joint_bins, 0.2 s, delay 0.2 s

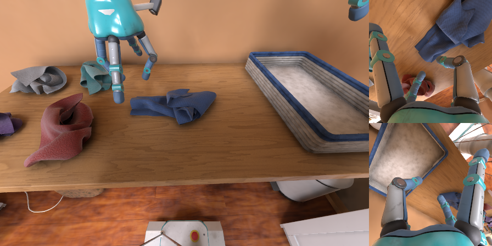R joints 66 66 -49 124 94 -101 -19, 369 -250 207, 1 0 -100, -1 100 0, 47, tips 0 -30 123, 92 0 112, 0 30 123, -96 0 109. L joints 66 36 -62 103 -105 95 -11, 420 111 90, 0 -1 -100, 6 -100 1, 35, tips 0 24 122, 96 0 109, 0 -24 122, -96 0 109. Torso joints 511. Base. Head 0 48. Camera 155 0 233, 67 0 -74, 0 -100 0

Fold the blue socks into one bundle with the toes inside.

128 128 128 128 128 128 128 94 128 128 128 128 128 128 128 128 128 128 128 128 124 129 125 125 123 123 124 73 128 135 131 129 128 128 128 118 133 127 128 128 128 128 128 128 128 128
